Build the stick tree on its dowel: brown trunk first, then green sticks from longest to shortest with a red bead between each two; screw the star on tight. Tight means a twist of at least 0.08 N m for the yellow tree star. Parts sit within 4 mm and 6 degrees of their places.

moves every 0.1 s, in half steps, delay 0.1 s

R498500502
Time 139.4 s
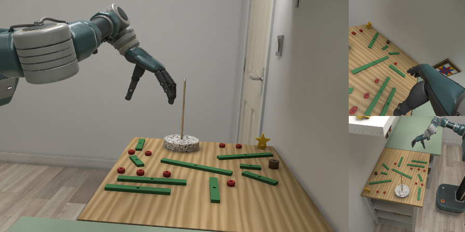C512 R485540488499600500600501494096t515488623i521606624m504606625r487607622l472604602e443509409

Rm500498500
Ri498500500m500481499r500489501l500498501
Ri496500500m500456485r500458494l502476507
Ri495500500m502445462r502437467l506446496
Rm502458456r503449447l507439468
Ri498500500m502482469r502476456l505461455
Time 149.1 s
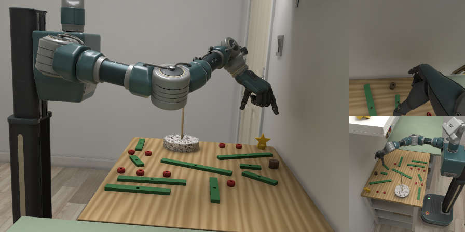C512 R573553539516596523583500445072t515488623i515605624m506544574r490540566l479539560e498529475

R522554503500510500500t500511501i500488501
R528568504500514500500t500512500i500488500
R532584503500516500500t500510497
R536588503498518498500t500510491i500492490
R538590503498518498500t500513483i500489483e502526545
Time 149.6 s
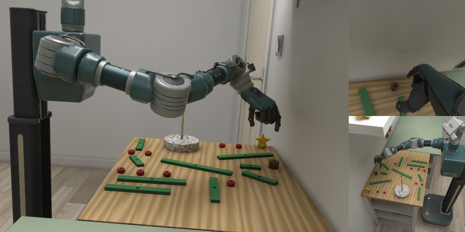C512 R580569539517596521577500436047t515504623i516589625m506544574r490540566l479539560e498535480

R538588503500518498500i500490484
R534582503500516498500t500505492i500497493
R530574502500514500500t500502499i500500501
R522552503500510500500t501508499i501493499m500500498r500500498l500500498
R514532502500508498500t500502499i500498499m501500500r500500499l500500499
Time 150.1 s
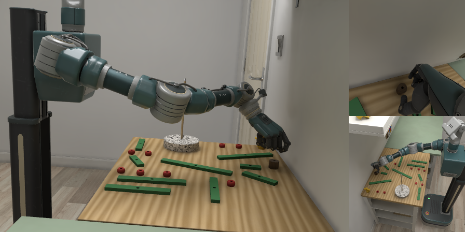C512 R589590539520596519568500426030t516516608i516579610m506544574r490540566l479539560e498542492

R504516503t500506498i501493497m500500498r500501498l500500498
R500508502t500497499i500503499m500500501r500500501l500500501
Rt500497500
hold
R498498502
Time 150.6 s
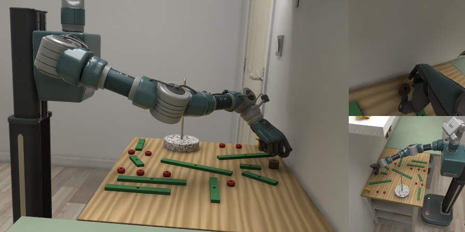C512 R591594540521596518566500425027t516518607i516576608m506544574r490540566l479539559e498543496

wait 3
R498510498
R499524494498500500500
R499534494
R498534500
R498526502
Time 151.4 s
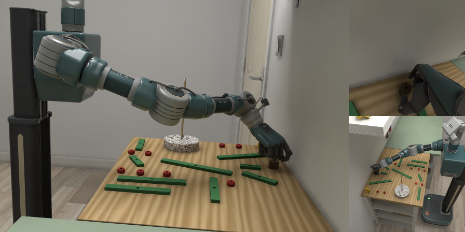C512 R591598538521596518566499425028t516517607i516577608m506544574r490540566l479539560e498545497

R498516502t500504500i500497500
R498506500t501506499i501495500
R498504502
Ri501495500
Rt500501500i500495500
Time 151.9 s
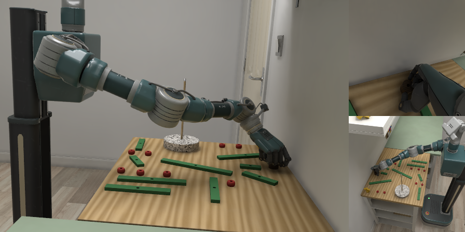C512 R591602539521596518566499425021t517522606i517573608m506544574r490540566l479539560e497547498

Ri500495500
Rt499496500i500495500
Ri501495500
Ri501495500
Rt500503500i500499499
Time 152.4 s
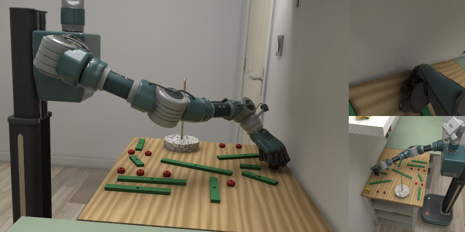C512 R591602538521596517566499425019t516520606i517566608m506544573r490540566l479539560e497547498

R496500501t501506499i500498498m500500499r500501498l500500498
R496498501t501508499i500496498m500500497r500500497l501500497
Ri501496498
R498484502t500506499i501494498m500500497r500500497l501501497
R496464501500498500500m500500497r500500497
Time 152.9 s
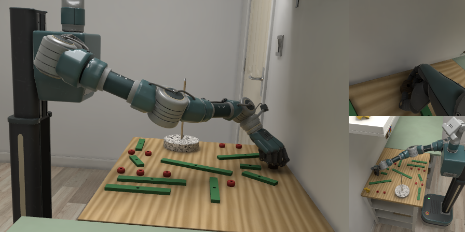C512 R591602539521596518566499425015t517524606i518565607m506544571r490540563l479539557e497547498

R484440510500490500500t500505498m500500497l500500498e507476469
R467428519500480500500m500500497r500500497l500500498
R449428529500470500500
R439434534500464502500m500500497r500501497l500501498
R434440537500460502500
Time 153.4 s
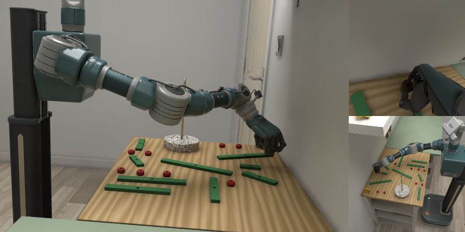C512 R585588542519596520574499433014t517525607i518565608m506544566r490540559l479540554e498543488

R435442541500458502500
R435442541500458502500m500501498r499501498l500501498e496484461
R435440541500458502500e497478465
R434440539500458500500e498478469
R433442541500458500500t499504497r500502499e499478476
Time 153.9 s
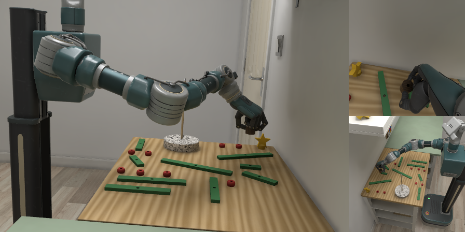C512 R569573551511596525593499463014t517525607i518565608m506545563r490541556l478541551e497540477

R436442539500460502500
R435440541500460502500
R435442541500460502500
R435440541502458500500
R435442541502458502500
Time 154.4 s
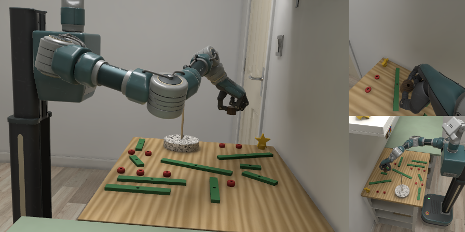C512 R553559561502596527600499497014t517526607i517566608m506545563r490543556l478542551e497534473

R436440539500458502500
R435440541500460502500
R435442541500460500500
R435442541500460500500e508472513
R435442541500458500500e510466518
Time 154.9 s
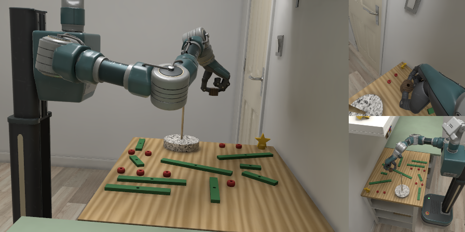C512 R536544570492596526595499532014t517526607i517566608m506545563r490543556l478542551e498529474

R437442541500460500500
R440446540500462502500
R451456531500470502500
R467470521500480500500
R482484512500488500500
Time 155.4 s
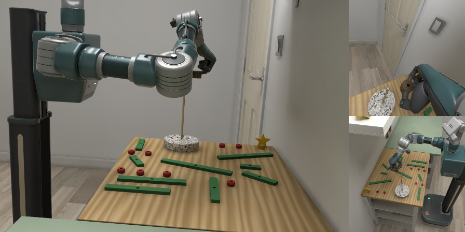C512 R521530579484596522579500561014t517526607i517566608m506545563r490543556l478542551e500521479

R489490506
R493496505
R495498503500498500500
R497498504
hold
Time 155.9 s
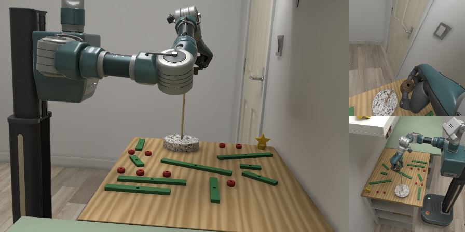C512 R519528581483596521575500566014t517526607i517566608m506545563r490543556l478542551e501520481

hold
R498500502
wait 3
R482508512
R469514520
R460518525
R465516521
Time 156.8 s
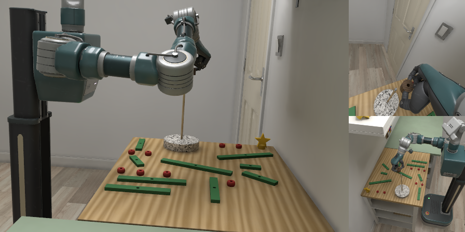C512 R516529582482596521575499566014t517526607i517566608m506545563r490543556l478542551e501521482

R478516515
R491514507
R497514504
R498512502
R498508502
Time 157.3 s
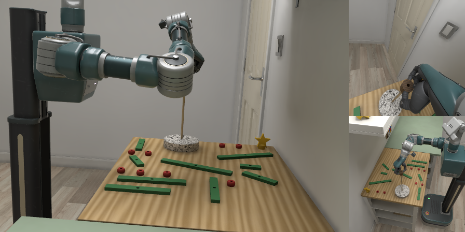C512 R511533585482596521575500566014t517526607i517566608m506545563r490543556l478542551e501523483

hold
hold
hold
R498506502
R498512502
R498516502t498504497
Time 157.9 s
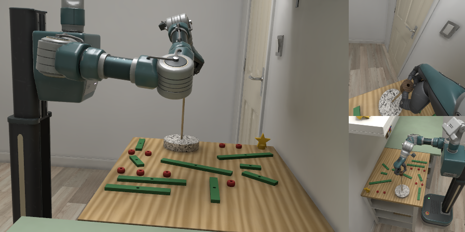C512 R511534585482596521575500566014t517526607i517566608m506545563r490543556l478542551e501524483

R498514502
R498510502
hold
hold
R500498502
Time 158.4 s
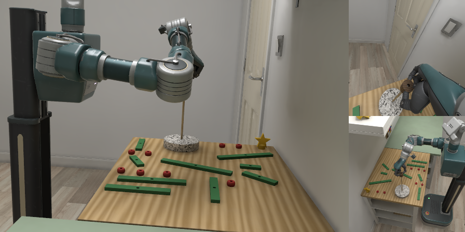C512 R511537585482596521575500566014t515526607i517566608m506545563r490543556l478542551e501526482

hold
R498508502
R498526502
R498552502
R498576502
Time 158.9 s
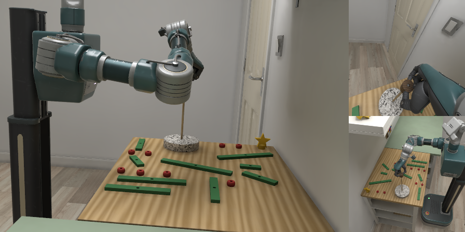C512 R511540585482596521575499566014t515526607i517566608m506545563r490543556l478542551e500527482

R498592502
R498600502
R498600502e482552487
R498600502
R498598502500500500500
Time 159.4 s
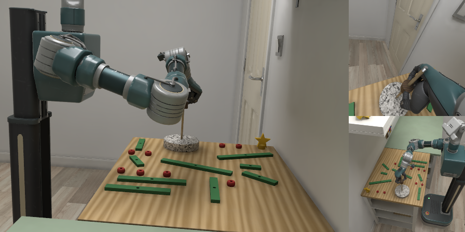C512 R511564585482596521575500566014t515526607i517566608m506545563r490543556l478542551e497540479

R498600502
R498594502
R498586502
R498566502
R500548500
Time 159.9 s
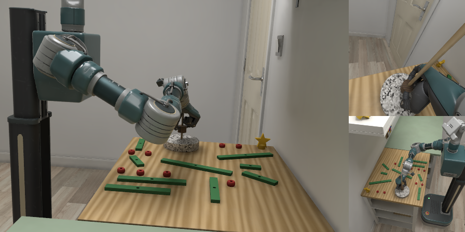C512 R511587585482596521575500566014t515526607i517566608m506545563r490543556l478542551e491553477

R500528502500500500500t501502499i501496499
R498514502t501500500i500499500
R498504502t500499500i500501500
Rt499498500i499502500
Rt499497500i500502500
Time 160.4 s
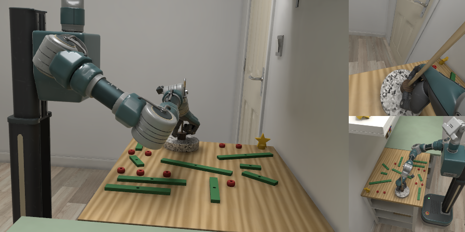C512 R511592585482596521575500566016t515525607i517567608m506545563r490543556l478542551e489557476

Rt499497500i500503500
Rt499492500i499509499m500499504r500498504l500499503
Rt500494500m500498507
Rt501495500m500499509r500498507l501498506
Rt502499500l501499503
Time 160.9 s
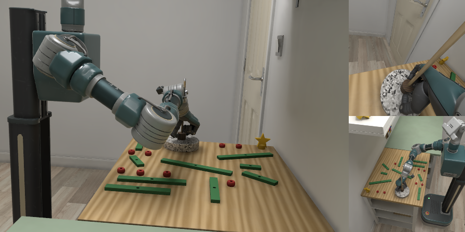C512 R511592585482596521575500566027t514517607i516576608m506543568r490541559l478540553e489557476

R502496498t502504499i500496500m500501505r500499506l501499505
R512488488t501503499i500498499m500500502e506484489
R522478471t500501500i500499500m500500502l500500503e504474472
R530474444500494500500i500499500
R532480422500488500500t500502500i500497500m500500499r500500499l500500499
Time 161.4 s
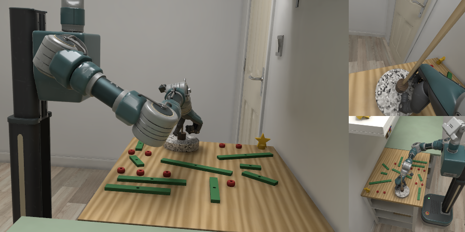C512 R514590581482596521575500566025t516519606i516575607m506543574r490540566l479539559e490554474

R526498405500480500500i500498500m500501500r500501500l501500500
R515512397500476502500i500498500m500500499
R510522392500472502500t500499500i500500501m500500501r500500501l500500501
R507524394500472502500t500499500i500499500
R507526394500472500500t500502499i500497499m500500499r500500499l500500499
